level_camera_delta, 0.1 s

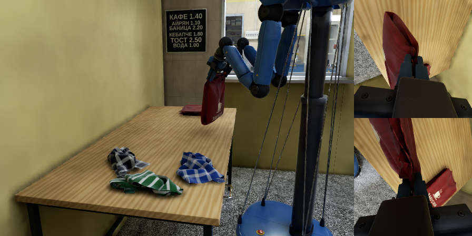R 309 192 1888, -47 87 13, -74 -47 48, 10. L 192 191 1696, -33 88 35, -77 -47 43, 9. Base. Camera 1359, 0 25 97, 100 2 0

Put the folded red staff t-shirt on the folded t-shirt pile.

R500500501500500500496 L500500501500500500497 B512441515
